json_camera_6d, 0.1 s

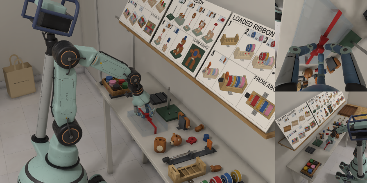R 50 116 1858, 31 75 58, 86 -49 17, 27, tips 0 -22 146, 17 10 145, -19 11 145. Base. Camera 1065, 0 -87 -48
{"arm": {"position": [0.050, 0.116, 1.858], "rotation": [-0.407, -0.445, 0.798, 0.858, -0.485, 0.167], "gripper": 0.027, "thumb": [0.000, -0.022, 0.146], "index": [0.017, 0.010, 0.145], "middle": [-0.019, 0.011, 0.145]}, "base": [0.000, 0.000, 0.000]}

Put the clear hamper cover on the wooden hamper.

{"arm": {"position": [0.050, 0.116, 1.858], "rotation": [-0.407, -0.445, 0.798, 0.858, -0.486, 0.167], "gripper": 0.004, "thumb": [0.000, -0.012, 0.142], "index": [0.006, 0.004, 0.140], "middle": [-0.007, 0.004, 0.140]}, "base": [0.000, 0.000, 0.000]}
